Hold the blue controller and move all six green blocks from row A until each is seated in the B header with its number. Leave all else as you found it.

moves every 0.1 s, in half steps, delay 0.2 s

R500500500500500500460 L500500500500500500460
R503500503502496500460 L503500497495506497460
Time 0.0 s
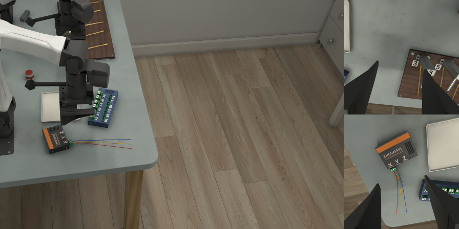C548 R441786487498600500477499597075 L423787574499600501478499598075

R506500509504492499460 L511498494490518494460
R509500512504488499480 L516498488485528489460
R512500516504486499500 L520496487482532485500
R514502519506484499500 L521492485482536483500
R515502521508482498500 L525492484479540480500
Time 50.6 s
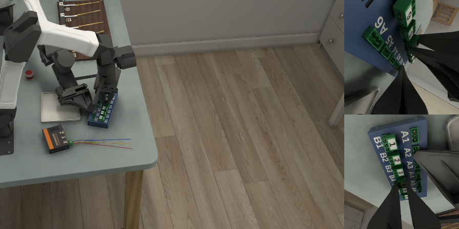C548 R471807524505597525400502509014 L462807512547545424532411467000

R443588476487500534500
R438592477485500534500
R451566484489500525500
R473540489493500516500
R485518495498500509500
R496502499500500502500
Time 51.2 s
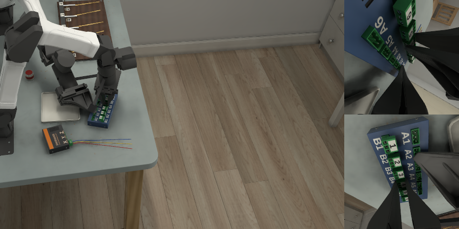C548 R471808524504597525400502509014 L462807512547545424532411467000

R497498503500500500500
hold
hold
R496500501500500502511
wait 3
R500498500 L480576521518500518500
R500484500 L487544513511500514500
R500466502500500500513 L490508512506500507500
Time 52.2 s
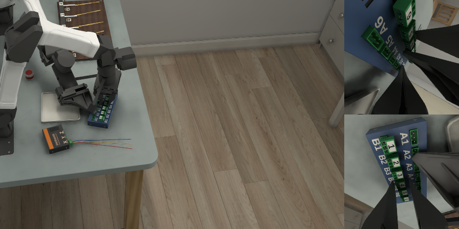C548 R470808524504597525400501509025 L462807512547545424531411467000

R496442493 L478488521505500505500
R490424482502500498522 L468472540505500505530
R481420469 L457454556
R475426460500500498516 L449442564500500502540
R475444462 L449450558500500502540
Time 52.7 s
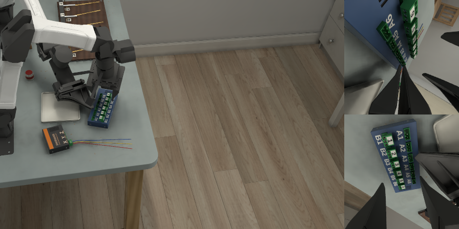C548 R469796521504597525400501509060 L458804517546547425533412465015

R481460471 L461470545500500502531
R493478485 L477492527
R497488495
hold
hold
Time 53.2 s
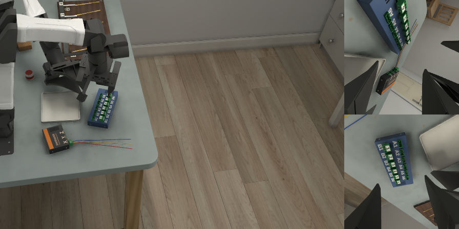C548 R465787514503597525400501509075 L450795528546547425533412466075

hold
hold
hold
hold
hold
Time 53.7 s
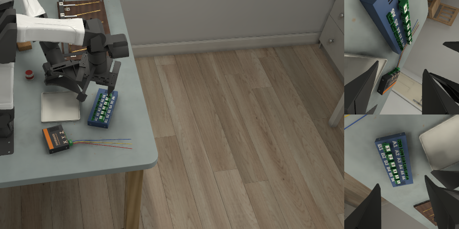C548 R465787514504597524400501509075 L450796528546547425534412465075

hold
hold
hold
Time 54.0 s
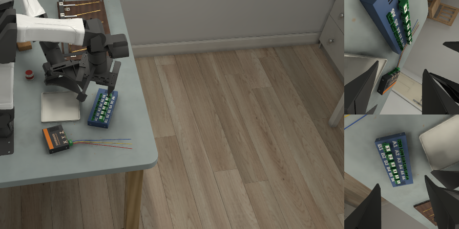C548 R465787514504597524400501509075 L450796528546547425534412465075

hold
hold
hold
hold
hold
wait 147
done
